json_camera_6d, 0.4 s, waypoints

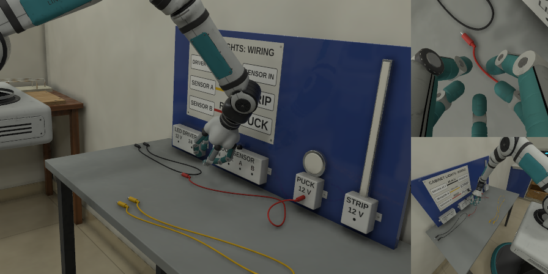R 8 52 1208, -38 61 69, 38 79 -49, 37, tips 0 -26 147, 24 -8 146, 15 21 146, -16 22 147, -25 -8 146. Base. Camera 1301, 5 -96 -29
{"arm": {"position": [0.008, 0.052, 1.208], "rotation": [0.844, -0.083, 0.529, 0.383, 0.785, -0.487], "gripper": 0.037, "thumb": [0.000, -0.026, 0.147], "index": [0.024, -0.008, 0.146], "middle": [0.015, 0.021, 0.146], "ring": [-0.016, 0.022, 0.147], "little": [-0.025, -0.008, 0.146]}, "base": [0.000, 0.000, 0.000]}

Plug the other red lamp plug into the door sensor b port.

{"arm": {"position": [-0.055, 0.047, 1.276], "rotation": [0.524, -0.219, 0.823, 0.680, 0.689, -0.250], "gripper": 0.037, "thumb": [0.000, -0.027, 0.147], "index": [0.024, -0.008, 0.146], "middle": [0.015, 0.021, 0.146], "ring": [-0.016, 0.022, 0.147], "little": [-0.025, -0.009, 0.146]}, "base": [0.000, 0.000, 0.000]}
